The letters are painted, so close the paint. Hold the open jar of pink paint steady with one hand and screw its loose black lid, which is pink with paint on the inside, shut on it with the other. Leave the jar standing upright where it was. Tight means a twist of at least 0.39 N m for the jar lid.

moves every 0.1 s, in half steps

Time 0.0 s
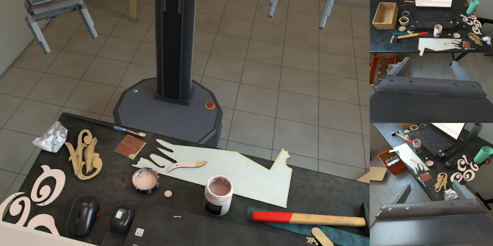C547 R437633435544564437422492437110e428620538 L569621446473567431407500537110e626558537

R499498502 L498498503
R499502502 L498502503
R498512503e501514498 L499512502e501514498
R498526503e500530500 L501524503e502524497
R499538502e501538498 L501536503e500540500
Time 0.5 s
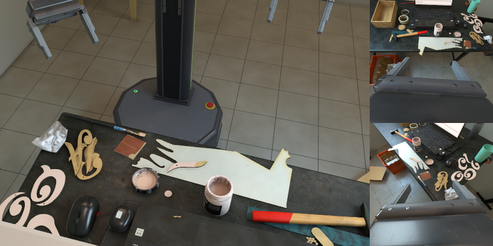C547 R437637435544564437422492437110e428623538 L569625446473568432407500537110e626561537

R499548502e502540501 L499546502e493558507
R501548503e502540501 L499546502e493558507
R499540504e500538500 L498540503e499546502
R498536503e499540497 L498536503e501538498
R498538503e499540497 L498536503e502538497
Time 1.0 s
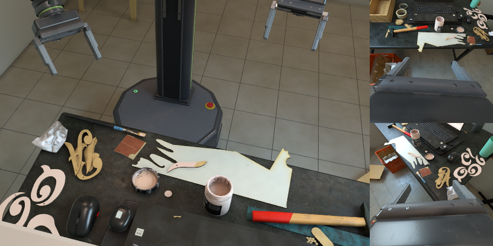C547 R437650435544564437422492437110e428634538 L569638446473568432407500537110e625575538

R499536502e499540497 L498536503e501538498
R499536502e499540497 L499536502e501538498
R499538502e499540497 L499538502e500542500
R499540502e501540498 L499538502e500542500
R499538502e499540497 L499536502e501538498
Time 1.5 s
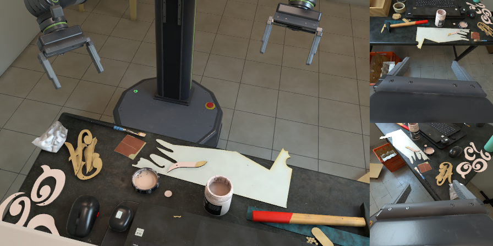C547 R437661435544564437422492437110e428645538 L569649446473568432407500537110e625586538

R499538502e501540498 L498536503e501540498
R499534502e499540497 L498534503e502534497
R498526503e499540494 L501526503e509516487
R498512503 Le509502487
R499502502
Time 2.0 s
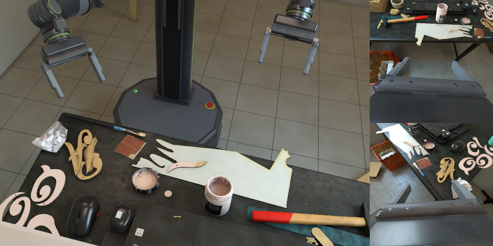C547 R437668435544564437422492437110e428655538 L569656446472568432407500537110e627592536

L498498503
hold
hold
R502498501496496502500 L498496496496498502480
R504496498492490504500 L496494488490496508500
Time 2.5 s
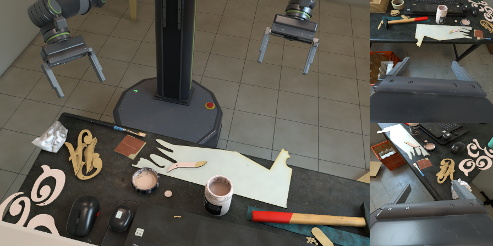C547 R438667435545563437424490436110e428655538 L568655445472566430407499536110e626594537

R507492497490484508500 L493490478484492513500
R508490496485480512500 L488486471480490516500
R512488493481476514500 L483482467476488518500
R513486492481476514500 L483482464474488521500
R513486492481476514500 L481480463472490520500
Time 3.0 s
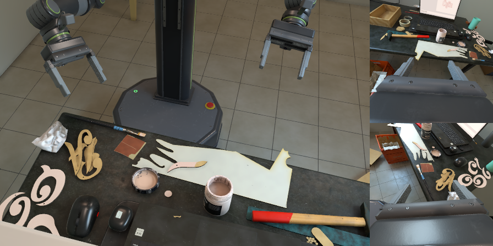C547 R441664433551559437441471425110e428654535 L565652435470544415405490528090e619609542

R512488493479476513500 L481480463472490520500
R512486493478476514500 L478480461472492520500
R512486493478476514500 L472480462471496519500
R513486494478476514500 L466480461470500516500
R512488493478476514500 L458480458469504513500
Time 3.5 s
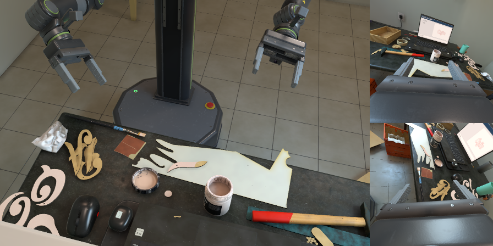C547 R444661430557554438465448422110e427654533 L557647424469514406406481528090e604629543

R513486494479476513500 L448486458471510507500
R512486493478478512500 L445492461476516501500
R511488495481482511500 L447496467482518498500
R508490496483484511500 L452504475490518493500
R508490498484484509500 L452508478492518490500
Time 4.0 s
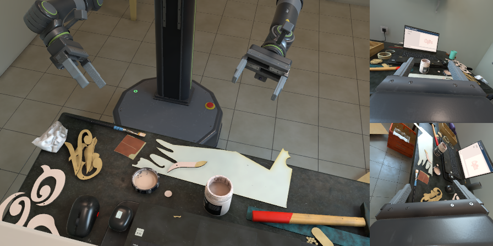C547 R448658428563550440486431429110e427653530 L543646414455498411412488545090e590642533

R508490498482484509500 L446512473493522488500
R511488495478480512500 L435520468497526483500
R512488493475478512500 L428528467502528479500
R510488492475480512500 L428532467506528477500
R512488493475480512500 L430536468510524478500
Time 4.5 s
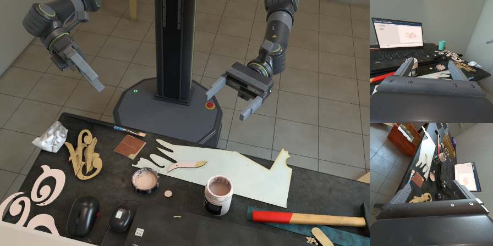C547 R451655426569544442507417445110e426652527 L524653404434507425425501566090e580648518

R512486496473480511500 L432538469514522476500
R512486496473480511500 L433540470517518475500
R511488495473480511500 L436540469519516474500
R512488493473480511500 L438540471522512474500
R512488493473482511500 L441538473524508475500
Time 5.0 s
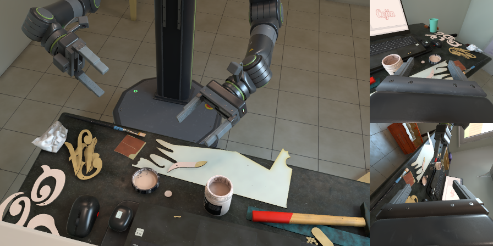C547 R454652423575538446526408471110e425651523 L506665395429536439436504577090e566650501

R511490495473482511500 L445536475524504475500
R509490497473484511500 L448534477525500473500
R508490498480486508500 L454530479525496473500
R506494499485490504500 L457526481524494475500
R503496499491494503500 L462522484523494477500
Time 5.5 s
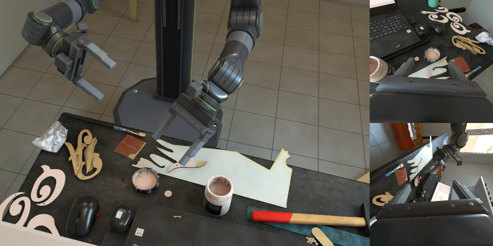C547 R457650422579534449535407493110e425650521 L493674388442564450435500576090e548648487

L467518488520492477500
L477510492515492481500
L486504496511494488500
L493500500
L499500502501500498500
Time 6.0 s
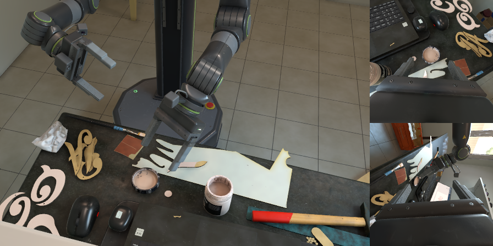C547 R457650422579534449536407494110e425650520 L488677386452576455432500573090e538644480

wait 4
R501498503
R499498504 L499496504
hold
hold
hold
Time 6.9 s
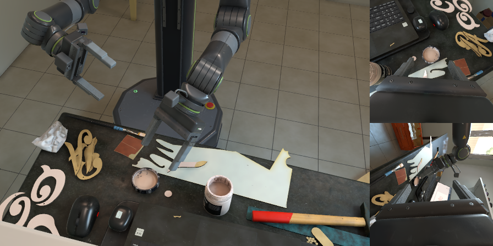C547 R457650422579534449536407494110e425650521 L488677387452576455432500573090e538644480

L492510494
L483522486
L476536479
L471546476
L471542476500500500500
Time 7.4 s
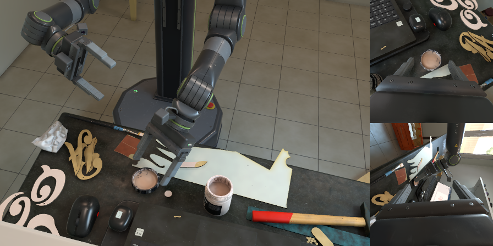C547 R457650422579534449536407494110e425650521 L482686381452576456432500573090e533641476

L476534482
L485522490
L493510496
L497502498
hold
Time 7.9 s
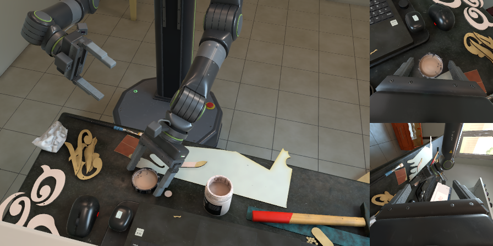C547 R457650422579534449536407494110e425650521 L479691378452576455432500573090e529638471

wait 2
R501498503500500500480 L501498503500500500460
L501498503500500500460
L501498503500500500460
hold
L501498503500500500460
L501498503500500500460
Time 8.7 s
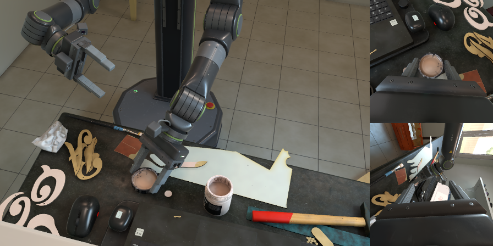C547 R457650422579534449536407494090e425650521 L479691378452576456432500573066e529638471

L501498503500500500490
L501498503500500500490
R502496501497500501500 L501490503500500500490
R504496498491498503500 L501476503
R505496496482496505500 L501460503501500503500
R508494496477492506500 L501446506502498504500
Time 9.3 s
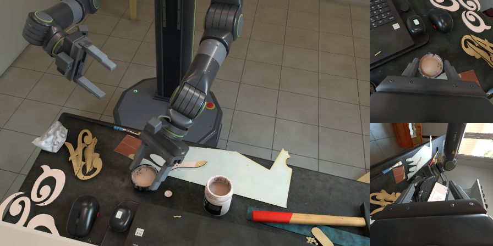C547 R458650422579532448538407501090e426650521 L479686378452576456432499573066e530638472

R510494492471492507500 L501442510505498511500
R511494491467492509500 L499450516509498518500
R513494492467490509500 L499462519515496524500
R513492492466490508500 L500470522517494528500
R511494491466490508500 L501472524518494531500
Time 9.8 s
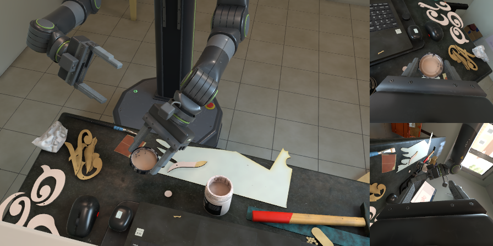C547 R461648419582522447543416532090e427649519 L479674382440570462431479569066e535640473

R510494492467492509500 L501470524517494533500
R512492493467492509500 L501470524515494532500
R512492493467490509500 L501472524516494530500
R512494493467490509500 L501472524518494531500
R510494492466490508500 L502470523518494531500
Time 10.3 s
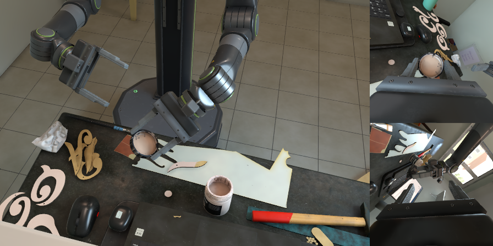C547 R463647416585514449546432558090e427648516 L479667388425557467437452560066e543642476

R512494493466492508500 L502470523518494531500
R512494493466492511500 L501470524518494531500
R512494493466490511500 L502470523515494532500
R511494495467490509500 L502470523515494532500
R509494494467490509500 L500470522518494531500
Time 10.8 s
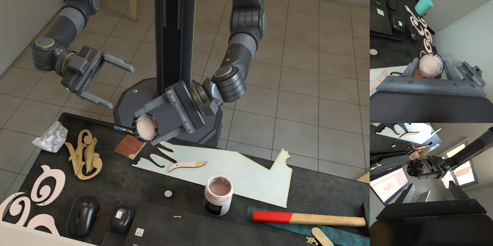C547 R467646413589505454544462581090e427646512 L480659394411535470454423545066e549645481

R511494495466492508500 L502470523518494531500
R511494495466492508500 L503468521516494530500
R512494493467490509500 L504470522516494530500
R512494493467490509500 L503468521515494532500
R511494495467492509500 L503470521517494533500
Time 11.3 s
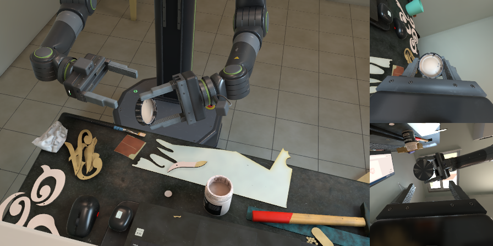C547 R470645411592499462538494592090e426642505 L481651400406513469478407529066e552647488

R508494496471492507500 L503470521516494530500
R507496497477494506500 L504470519516494527500
R503496499485496504500 L503476517513496523500
R501498503493498503500 L503482514509498518500
R501498503 L502490508507498512500
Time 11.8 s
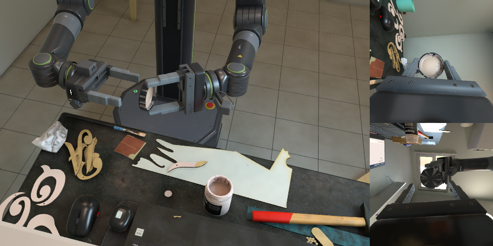C547 R472644410594497467533513593090e426639501 L482644404406495465500401515066e553650494

L499494504
hold
hold
R507498500
R519496496
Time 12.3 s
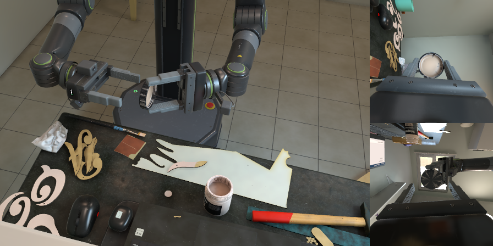C547 R473644409594497467533513593090e426639501 L482644404407493464502401513066e553650494

R530496491
R538496489
R538496489
R532496492
R522498496
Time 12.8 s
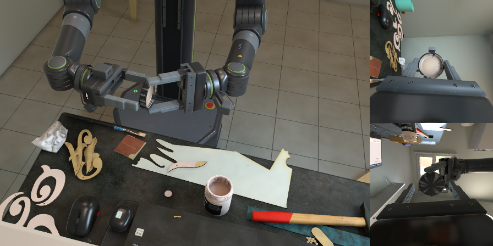C547 R482644406594497467533513593090e432636497 L482644404407493464502401513066e553650494

R511498498
R503498502
hold
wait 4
R498496503
hold
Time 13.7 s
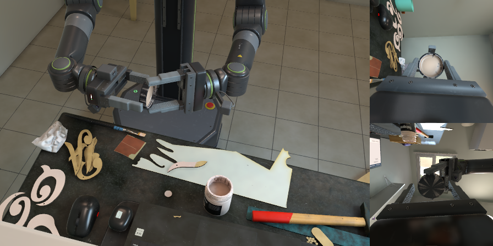C547 R484644405594497467533513593090e433636497 L482644404407493464502401513066e553650494

hold
hold
R499498504500500500460
R499498504500500500460
R499498504500500500460
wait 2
R499496502500500500460
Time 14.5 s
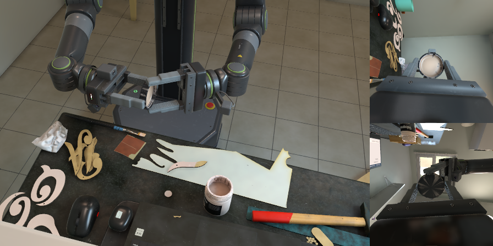C547 R484644406594498467533513593067e433636497 L482644404407494465502401513066e553650494

R501496503500500500460
R499498504500500500490
R499498504500500500490
R498498503500500500490
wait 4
L499498502498500499524
hold
hold
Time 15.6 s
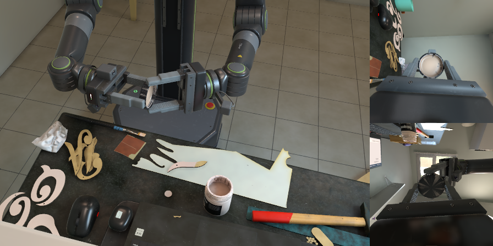C547 R484644405594497466534513593066e433636497 L482644404407493465502401513066e553650494

hold
hold
hold
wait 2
R494498506499498502500 L507498507
R486498507497494505500 L521500512
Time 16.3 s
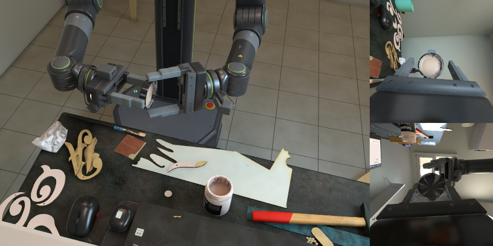C547 R484644406594498467533513593066e432636497 L483644404407494465501401514090e554650495

R479498510492490512500 L537506513497498498500
R477498509491486518500 L549512509491496492500
R483498508487482523500 L549516502487492484500
R487500506485480526500 L540520491481490478500
R491500503485478526500 L534524484478490476500
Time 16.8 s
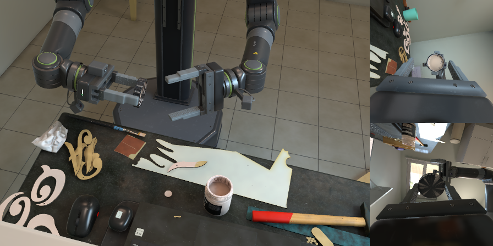C547 R479644407597513480516528595066e427631491 L495648405408500460489403523090e563649498

R492500502487478527500 L532526481477490473500
R492498502487478527500 L532526478477490473500
R493498503485478526500 L532524478477488473500
R493500503485478526500 L531524479477488473500
R491500503485478526500 L532524481477488473500
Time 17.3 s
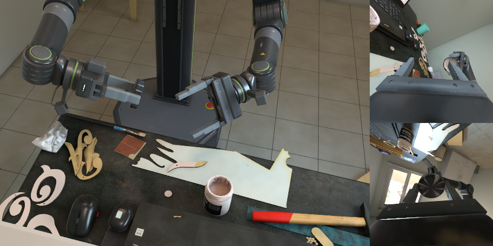C547 R477645407593536498487541590066e426620482 L504655398415513449463417541090e568648498

R489498502485480526500 L533524479477490473500
R490498501487480527500 L533524479477490473500
R492498502487478527500 L532524478477488473500
R489500502485478526500 L533524479477488473500
R489500502485478526500 L533522479476488472500
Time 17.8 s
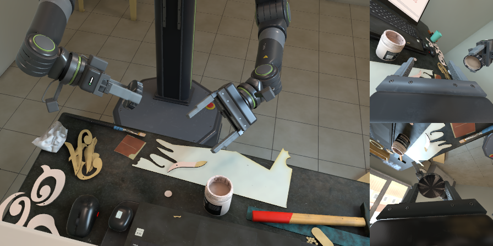C547 R475645406580559509458545579066e428610475 L514662391425522437439440552090e570647498

R489498502485478526500 L533522479476488472500
R488496499485478526500 L533522479476490474500
R488498499487478527500 L533520479476490474500
R487498501486478529500 L533520479477488473500
R487498501484478528500 L533520479477488473500
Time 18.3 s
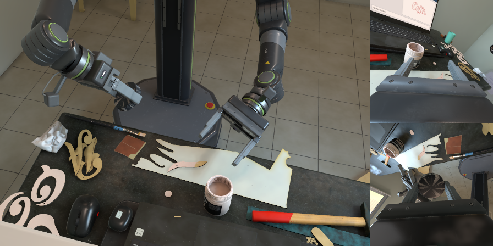C547 R472645405559579515431540561066e432600470 L523669385439524425421471555090e570647498

R487496501486480524500 L532520481477488473500
R487496501487482523500 L529518481481490475500
R489498502489484519500 L524514485483492479500
R493498503494490513500 L518510491487494484500
R497496505497496505500 L511506495494496491500
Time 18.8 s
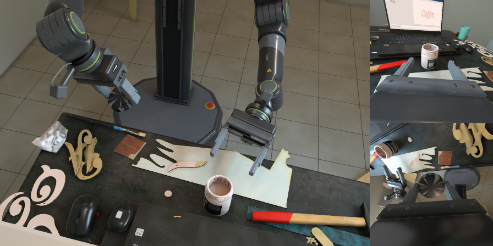C547 R469645403541590514416531545066e437597469 L531674380450521416414498551090e569648497

R497496505497498501500 L503500499497498498500
hold
R498498506500500500500
hold
hold
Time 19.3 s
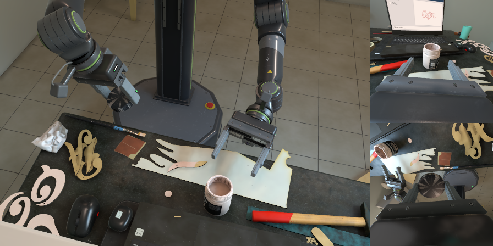C547 R469645403540591514415531544066e437597469 L532675379451521415413500550090e568648497

hold
hold
R497496508 L495494504
hold
R497498508
hold
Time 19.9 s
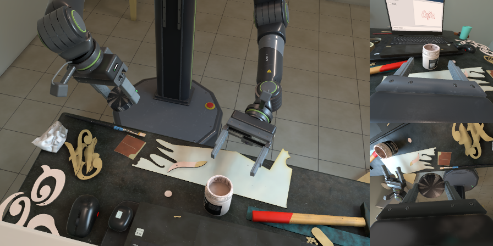C547 R469645404540591514415531544066e437598469 L531674379451521415413500550090e568648498

hold
L494502494
L489510481
L479518467
L474524456
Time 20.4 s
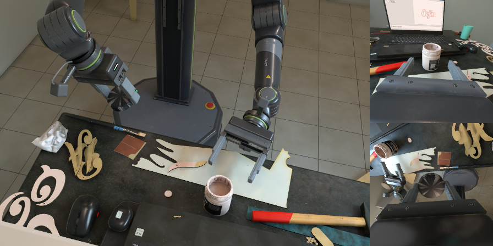C547 R469645404540591514415531544066e437598469 L529677375451521415413500550090e565647492

L472522452
L471518454
L475510462
L481504471
L486502481
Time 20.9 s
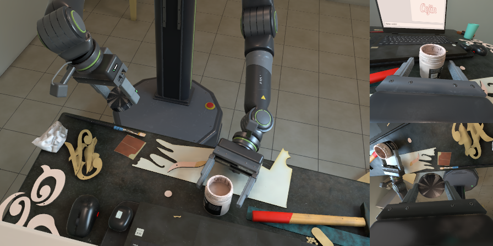C547 R469645403540591514415531544066e437598469 L522682363451520415413500550090e555641477

R500498507 L491498492
L497496498
L499496502
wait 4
L499496504
hold
hold
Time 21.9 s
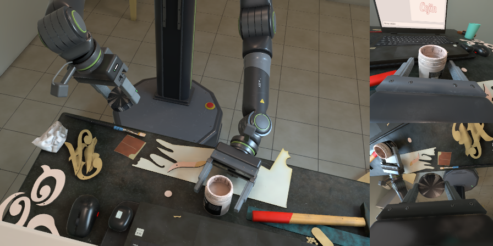C547 R469645404540591514415531544066e437598469 L521683361451521415413500550090e553640474

L499496504500500500460
L499496504500500500460
L499494504500500500460
hold
L499496504500500500460
L499496504500500500460
L499496504500500500460
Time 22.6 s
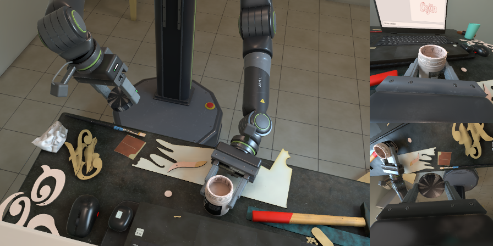C547 R469645404540591514415531544066e437598469 L521683361451521415413500550058e554640475

L498496503500500500490
R498496506499498502500 L498492503500500500490
R497498505497496505500 L498486503500500500490
R495498504493492510500 L498474503
R491496503491488513500 L497464505
